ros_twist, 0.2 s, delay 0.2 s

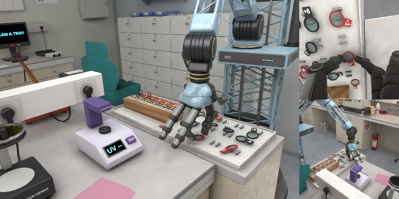R 800 121 45, 0 0 -100, 96 -29 0, 32, tips 0 -29 176, 30 123 159, 0 27 178, -30 125 157. Camera 1427 468 430, -70 -62 -35, -65 76 -5

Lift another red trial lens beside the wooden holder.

twist: {linear: {x: 0.000, y: 0.000, z: 0.000}, angular: {x: 0.00, y: 0.00, z: 0.00}}
gripper: {position: 0.017}
thumb: {thumb_x: 0.000, thumb_y: 0.017, thumb_z: 0.000}
index: {index_x: 0.000, index_y: 0.000, index_z: 0.000}
middle: {middle_x: 0.000, middle_y: -0.019, middle_z: 0.000}
ring: {ring_x: 0.000, ring_y: 0.000, ring_z: 0.000}
